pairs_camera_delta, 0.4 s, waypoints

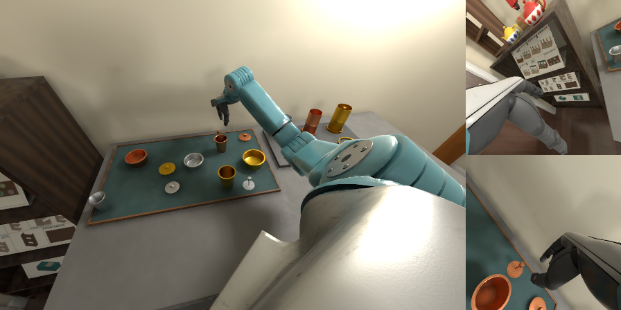R -39 -143 738, 1 71 71, -42 -64 64, 17, tips 15 25 124, 15 69 125, 7 43 74. L -500 232 211, 0 71 71, 79 44 -44, 96, tips 15 12 123, 21 -106 124, 4 -106 125. Base. Head -52 45. Camera 1328, 0 -71 -71

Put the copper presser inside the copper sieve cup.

R: position x=-25 y=+18 z=+15 rotation rx=+0.0 ry=-1.4 rz=-0.7 grip=+1 thumb thumb_x=+0 thumb_y=+1 thumb_z=+0 index index_x=+0 index_y=+0 index_z=+0 middle middle_x=+0 middle_y=+0 middle_z=+0 | L: position x=+0 y=+0 z=+0 rotation rx=+0.1 ry=+0.0 rz=+0.0 | base forward=+0 left=+0 turn_left=+0.0 | head pan=+0.1 tilt=+0.0
